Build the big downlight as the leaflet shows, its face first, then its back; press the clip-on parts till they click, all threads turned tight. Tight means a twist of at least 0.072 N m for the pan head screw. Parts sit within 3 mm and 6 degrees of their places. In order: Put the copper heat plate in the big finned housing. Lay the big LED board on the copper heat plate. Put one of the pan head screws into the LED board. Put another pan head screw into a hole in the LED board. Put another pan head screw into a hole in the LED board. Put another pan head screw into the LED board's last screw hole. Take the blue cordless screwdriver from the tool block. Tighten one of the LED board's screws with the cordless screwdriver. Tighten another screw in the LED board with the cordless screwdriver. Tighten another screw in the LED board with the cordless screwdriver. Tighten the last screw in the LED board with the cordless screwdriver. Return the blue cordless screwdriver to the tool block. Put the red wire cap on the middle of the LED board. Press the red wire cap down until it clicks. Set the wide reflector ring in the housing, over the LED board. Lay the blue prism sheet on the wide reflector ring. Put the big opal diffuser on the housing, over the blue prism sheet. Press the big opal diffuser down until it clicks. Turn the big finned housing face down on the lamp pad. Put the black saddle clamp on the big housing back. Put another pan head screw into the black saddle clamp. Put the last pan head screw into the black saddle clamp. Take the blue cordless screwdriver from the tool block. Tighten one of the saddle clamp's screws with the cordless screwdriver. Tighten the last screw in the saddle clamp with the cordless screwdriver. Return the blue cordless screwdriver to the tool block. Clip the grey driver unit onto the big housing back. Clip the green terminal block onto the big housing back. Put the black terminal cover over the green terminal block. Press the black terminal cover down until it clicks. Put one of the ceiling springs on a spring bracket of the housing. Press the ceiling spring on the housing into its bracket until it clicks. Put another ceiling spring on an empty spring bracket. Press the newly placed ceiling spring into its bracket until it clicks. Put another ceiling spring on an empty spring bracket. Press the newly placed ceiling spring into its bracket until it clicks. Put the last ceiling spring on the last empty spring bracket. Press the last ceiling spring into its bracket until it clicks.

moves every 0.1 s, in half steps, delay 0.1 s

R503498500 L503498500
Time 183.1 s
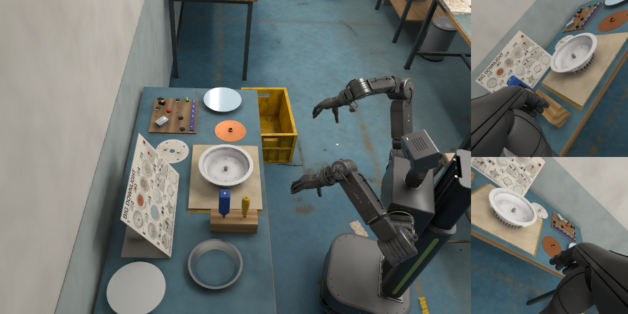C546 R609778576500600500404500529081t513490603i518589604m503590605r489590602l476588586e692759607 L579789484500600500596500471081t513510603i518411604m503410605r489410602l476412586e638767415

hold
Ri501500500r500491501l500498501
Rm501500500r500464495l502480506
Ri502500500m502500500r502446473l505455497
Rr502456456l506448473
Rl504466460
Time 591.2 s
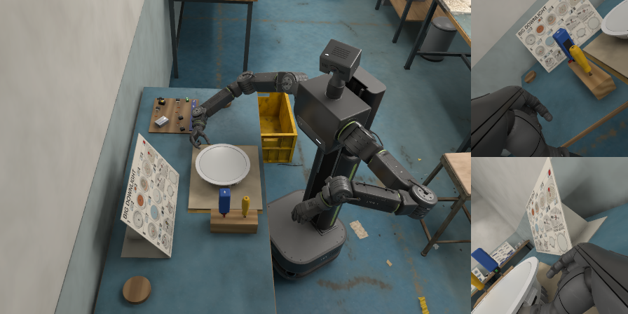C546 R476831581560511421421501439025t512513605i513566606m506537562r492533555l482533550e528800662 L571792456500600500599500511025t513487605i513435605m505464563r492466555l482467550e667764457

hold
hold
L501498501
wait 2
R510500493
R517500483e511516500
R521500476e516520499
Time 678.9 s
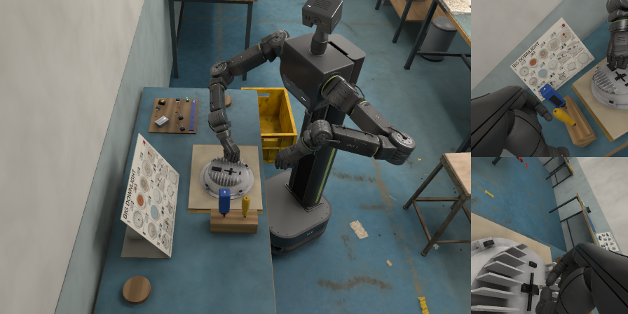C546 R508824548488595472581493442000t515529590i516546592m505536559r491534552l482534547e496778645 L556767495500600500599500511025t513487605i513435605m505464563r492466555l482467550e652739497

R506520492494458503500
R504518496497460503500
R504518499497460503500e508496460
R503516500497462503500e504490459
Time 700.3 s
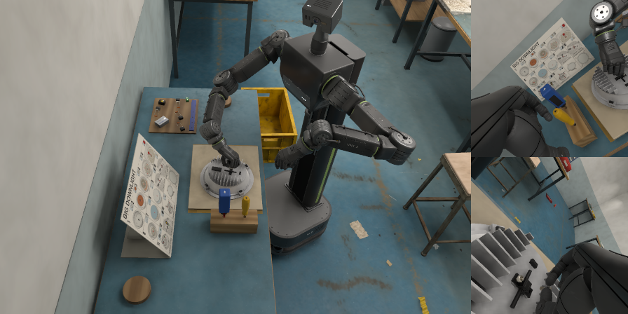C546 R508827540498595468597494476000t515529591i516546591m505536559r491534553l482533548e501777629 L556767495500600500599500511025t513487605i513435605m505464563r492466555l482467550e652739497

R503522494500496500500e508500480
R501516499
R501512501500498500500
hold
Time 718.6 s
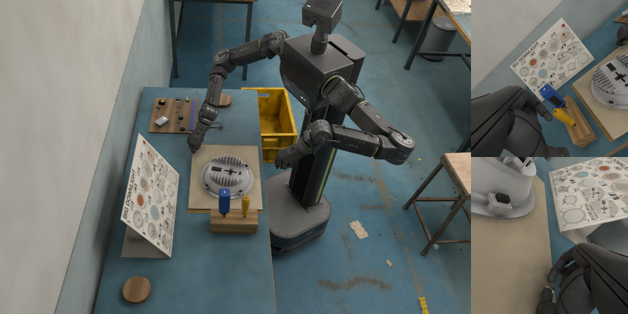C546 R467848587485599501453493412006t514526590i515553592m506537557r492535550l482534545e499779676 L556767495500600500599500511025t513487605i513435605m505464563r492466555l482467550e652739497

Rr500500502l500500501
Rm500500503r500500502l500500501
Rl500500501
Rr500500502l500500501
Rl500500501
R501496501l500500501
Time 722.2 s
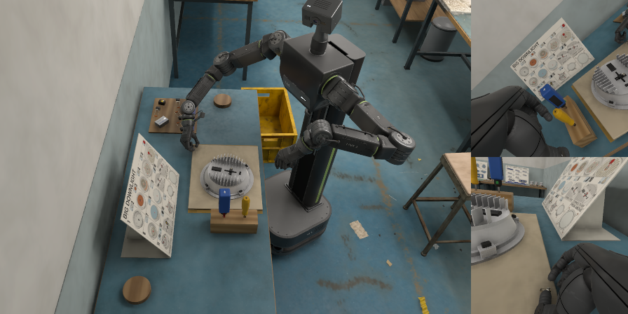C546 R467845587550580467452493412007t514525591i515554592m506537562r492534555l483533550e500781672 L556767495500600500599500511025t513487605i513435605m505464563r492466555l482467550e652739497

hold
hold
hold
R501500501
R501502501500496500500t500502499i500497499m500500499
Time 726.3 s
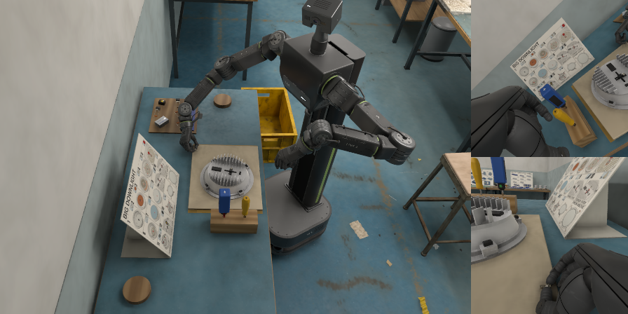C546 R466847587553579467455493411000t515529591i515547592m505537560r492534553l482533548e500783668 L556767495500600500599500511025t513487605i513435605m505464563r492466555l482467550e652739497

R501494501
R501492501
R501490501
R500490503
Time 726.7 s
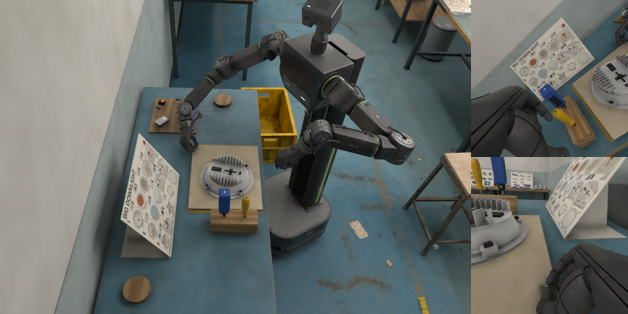C546 R466846587553579468455493411000t515530590i515547592m505537559r492535553l482533548e500783669 L556767495500600500599500511025t513487605i513435605m505464563r492466555l482467550e652739497

R500490503
R501494501
hold
hold
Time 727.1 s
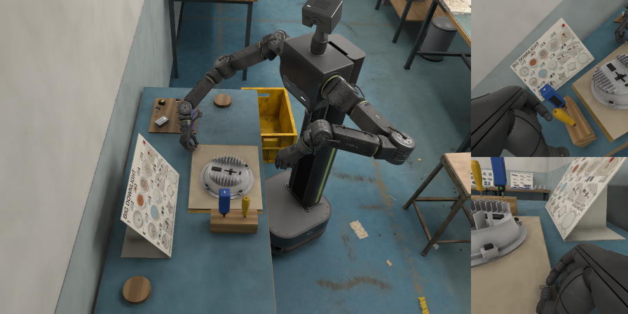C546 R466845587553579468455493411000t515530590i515547592m505537559r492535553l482533548e500782670 L556767495500600500599500511025t513487605i513435605m505464563r492466555l482467550e652739497

R501496501501498501500
R501492501501494504500
R501486501503490508500
R503482500504484513500
R504474499506478517500
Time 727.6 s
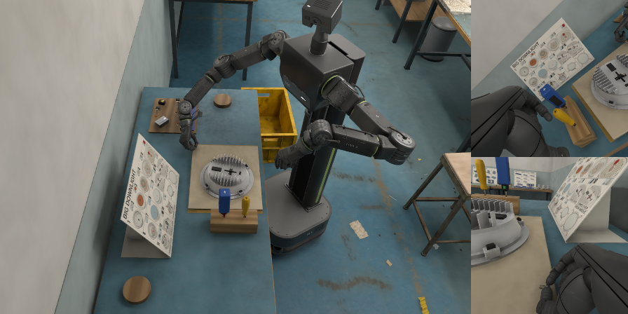C546 R466844587551581471460493409000t515530590i515547592m505537559r492535553l482533548e499781670 L556767495500600500599500511025t513487605i513435605m505464563r492466555l482467550e652739497

R506470497509472520500
R506464494509470523500
R508464491506468523500
R511464489504468524500
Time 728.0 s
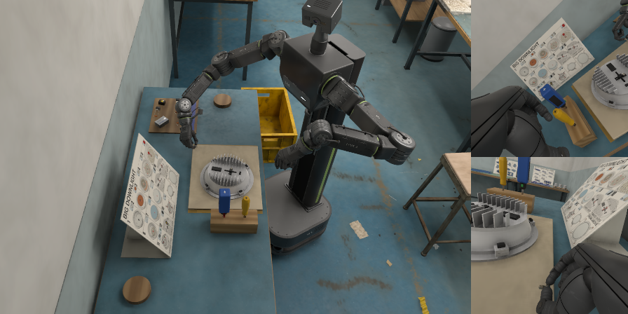C546 R467839586544588483477493403000t515530590i515547592m505537559r492535553l482533548e496777669 L556767495500600500599500511025t513487605i513435605m505464563r492466555l482467550e652739497

R514464486503468523500
R520464483503470523500
R524464479501470521500
R530464473500468523500e486476486
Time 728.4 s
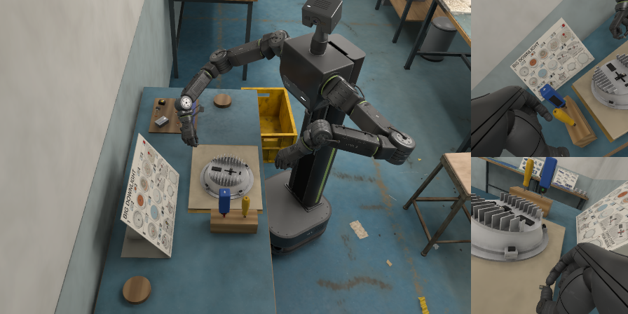C546 R469833583534594492496493400000t515530590i515547592m505537559r492535553l482533548e494773668 L556767495500600500599500511025t513487605i513435605m505464563r492466555l482467550e652739497

R532464467499468521500
R537466463499468521500
R541468459497468520500
R545468455496468521500
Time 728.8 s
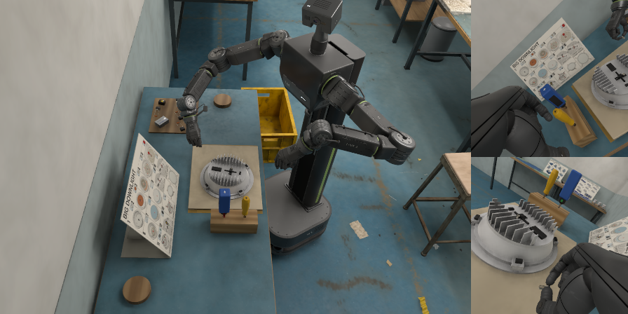C546 R475828577523597497515493401000t515530590i515547592m505537559r492535553l482533548e492770665 L556767495500600500599500511025t513487605i513435605m505464563r492466555l482467550e652739497

R548470452494470520500
R552474448493470518500
R554478446494468517500
R554480443493468516500
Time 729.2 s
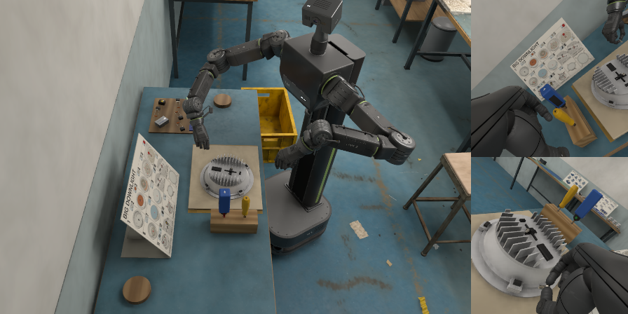C546 R483824568512599497534493406000t515530590i515547592m505537559r492535553l482533548e491769660 L556767495500600500599500511025t513487605i513435605m505464563r492466555l482467550e652739497

R554482443493468516500e497494449
R554486443490470516500
R555490445490470516500
R554494446490468516500
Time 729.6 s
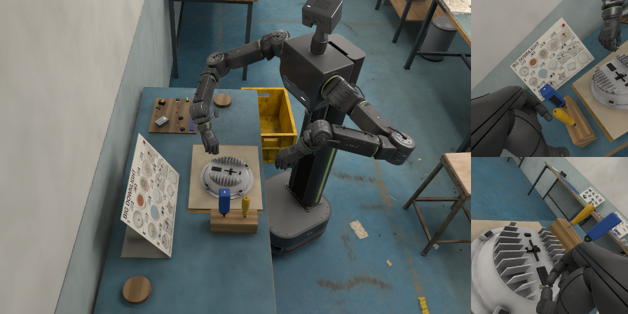C546 R491821558504600494551493414000t515530590i515547592m505537559r492535553l482533548e491769651 L556767495500600500599500511025t513487605i513435605m505464563r492466555l482467550e652739497

R554498449490468513500
R548502452490468513500
R545504455489468511500
R540508460489468511500
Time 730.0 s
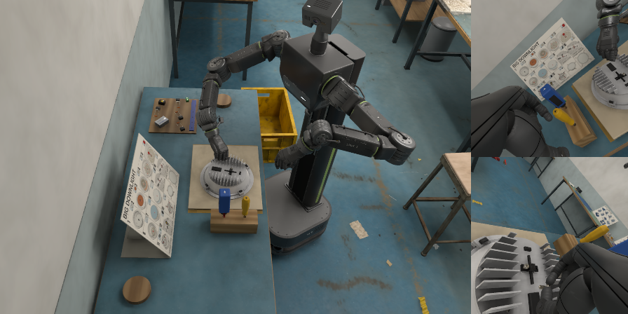C546 R499821549498599488567493426000t515530590i515547592m505537559r492535553l482533548e493770643 L556767495500600500599500511025t513487605i513435605m505464563r492466555l482467550e652739497

R537510466489468509500
R532514470489470509500
R528516474490470507500
R524516479490468507500
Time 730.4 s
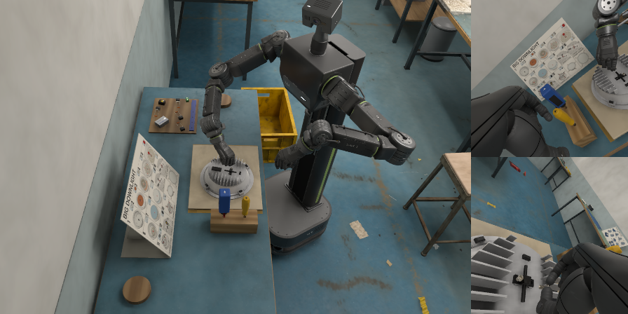C546 R505824543496598482580492440000t515530590i515547592m505537559r492535553l482533548e496773636 L556767495500600500599500511025t513487605i513435605m505464563r492466555l482467550e652739497

R520518483490468507500
R514518489490468507500
R513518493492468506500e514504472
R508516494493470504500e514502472
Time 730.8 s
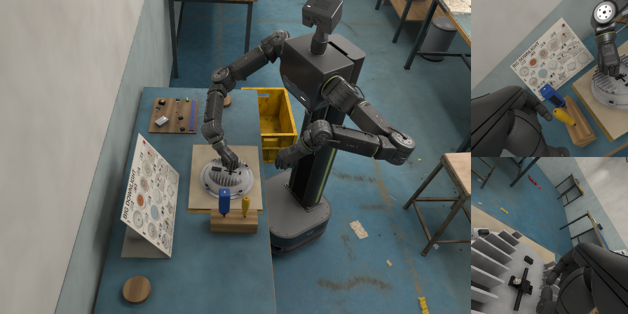C546 R508827540496597476590493457000t515530590i515547592m505537559r492535553l482533548e498775630 L556767495500600500599500511025t513487605i513435605m505464563r492466555l482467550e652739497

R506516497494472503500e513500470
R504514499494474503500
R503512503496478501500
R503508503497484503500
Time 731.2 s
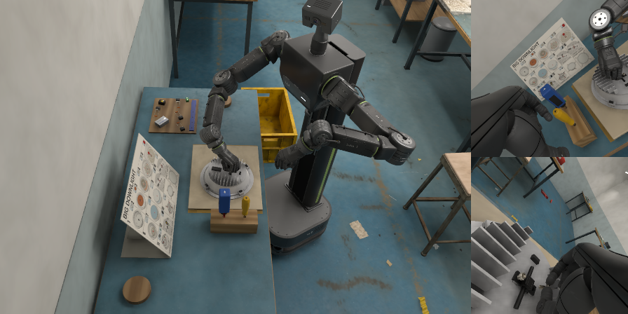C546 R508830539499596472596493471000t515530590i515547592m505537559r492535553l482533548e500775626 L556767495500600500599500511025t513487605i513435605m505464563r492466555l482467550e652739497

R500504503500490503500
R500502503501494504500
hold
hold
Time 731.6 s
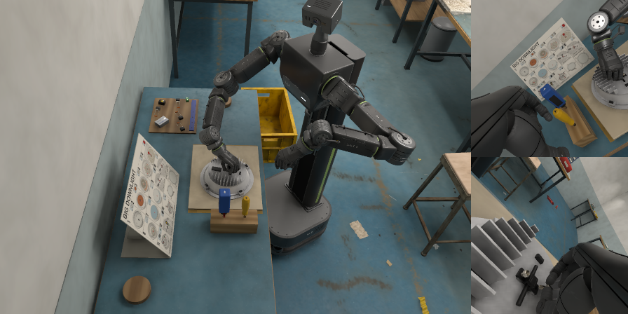C546 R508831539498596472597495476000t515530590i515547592m505537559r492535553l482533548e501775625 L556767495500600500599500511025t513487605i513435605m505464563r492466555l482467550e652739497

hold
R501500504494500500500
R501500504490498501500
R501502507486498503500
R501502507484498504500
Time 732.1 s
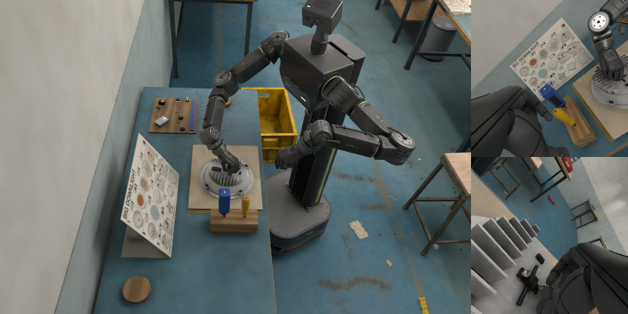C546 R509831539498595469597494477000t515530590i515547592m505537559r492535553l482533548e501776627 L556767495500600500599500511025t513487605i513435605m505464563r492466555l482467550e652739497

R501502507484498504500
R503502506486498503500
R501502504490498501500
R501500504493498501500
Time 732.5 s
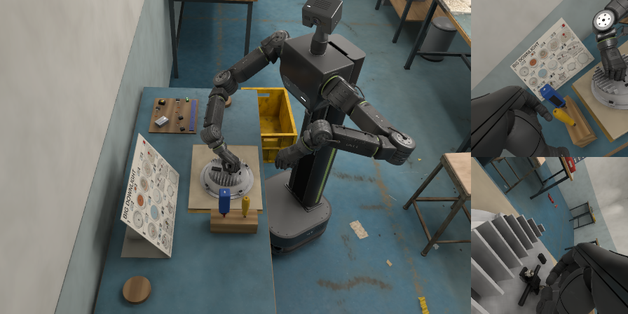C546 R509831539496592461598495478000t515530590i515547592m505537559r492535553l482533548e500778630 L556767495500600500599500511025t513487605i513435605m505464563r492466555l482467550e652739497

hold
R500500503497500500500
R500500503
hold
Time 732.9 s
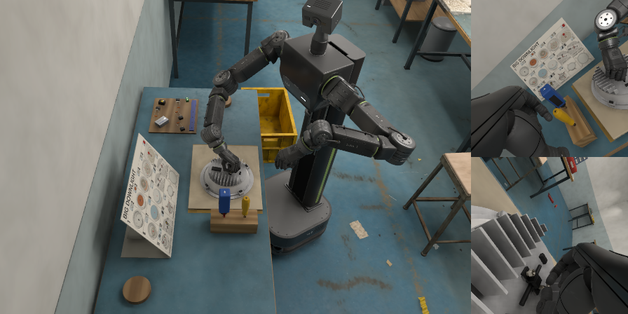C546 R509832539496591459598495479000t515530590i515547592m505537559r492535553l482533548e500778631 L556767495500600500599500511025t513487605i513435605m505464563r492466555l482467550e652739497

hold
hold
R500498503503500500500
R500500503
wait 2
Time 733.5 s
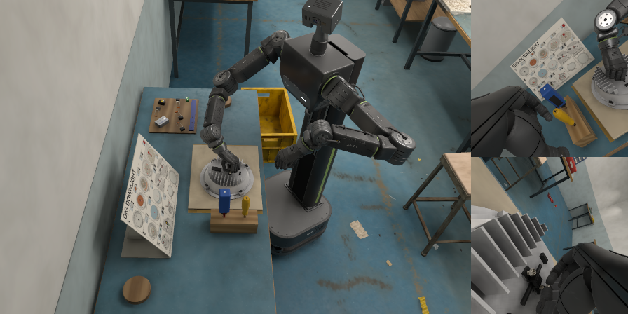C546 R508832540496592460598495479000t515530590i515547592m505537559r492535553l482533548e500778630 L556767495500600500599500511025t513487605i513435605m505464563r492466555l482467550e652739497

R503500503
R503502503
hold
hold
R500500503
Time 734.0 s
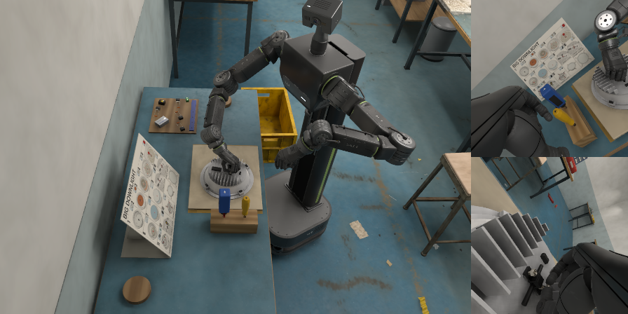C546 R509832540496592460598495479000t515530590i515547592m505537559r492535553l482533548e501778630 L556767495500600500599500511025t513487605i513435605m505464563r492466555l482467550e652739497

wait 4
R500494503
R500492503
R500490503
hold
